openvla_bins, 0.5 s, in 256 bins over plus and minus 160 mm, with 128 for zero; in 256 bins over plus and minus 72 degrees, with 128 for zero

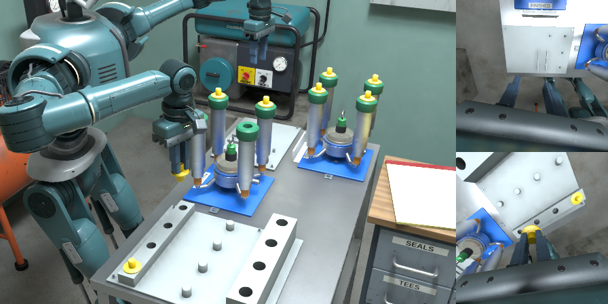R -106 30 1107, -2 87 50, -67 35 -65, 14. L 93 -291 1545, -1 87 49, -56 40 -73, 42. Base. Camera 783, 2 -87 -49

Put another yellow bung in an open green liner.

188 63 151 128 128 128 1 128 128 128 128 128 128 98 128 128 128
